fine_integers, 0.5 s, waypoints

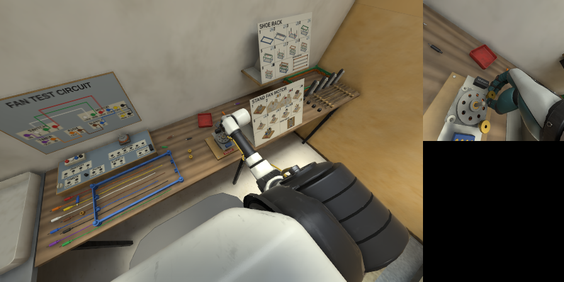R 488 -373 896, -1 0 -100, 99 -17 -1, 14, tips 14 33 124, 24 62 125, 7 62 125, -10 43 56, -22 42 51. Base. Head -29 55. Camera 54 -37 1553, 50 -28 -82, -49 -87 0
48793,-37275,89557,-23972,-20239,67,1400,1444,3262,12375,2367,6161,12491,655,6164,12495,-991,4301,5592,-2171,4176,5113,0,0,0,-5074,9578

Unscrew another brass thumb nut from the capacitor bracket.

48793,-37275,89557,-28768,-12549,19,2161,1470,2864,12400,2409,6567,12483,656,6568,12500,-1002,4328,5566,-2113,4112,5094,-18,12,-3,-5077,9578
